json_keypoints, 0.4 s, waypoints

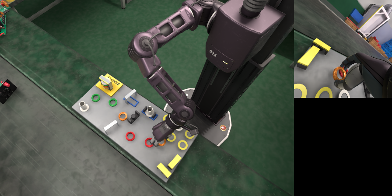R 473 61 813, 1 0 -100, 98 -18 1, 35, tips 13 16 104, 20 64 105, 6 63 105, -8 34 51, -18 33 46. Base. Camera 675 208 1617, -31 -37 -87, -76 65 0
{"arm": {"points": [472.3, 61.9, 932.6, 446.5, 66.4, 812.3, 500.4, 56.5, 812.8], "thumb": [13.0, 16.1, 104.5], "index": [19.8, 63.9, 105.0], "middle": [5.5, 63.2, 104.8], "ring": [-7.9, 33.6, 50.8], "little": [-17.6, 33.4, 45.7]}, "base": [0.0, 0.0, 0.000]}

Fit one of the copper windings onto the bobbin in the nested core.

{"arm": {"points": [435.7, -30.6, 961.4, 416.3, -33.3, 841.4, 455.8, -29.2, 841.5], "thumb": [14.1, 34.0, 100.5], "index": [18.8, 54.3, 103.3], "middle": [5.4, 53.6, 102.1], "ring": [-7.9, 33.6, 48.8], "little": [-17.6, 33.4, 43.7]}, "base": [-0.1, 0.0, 0.000]}
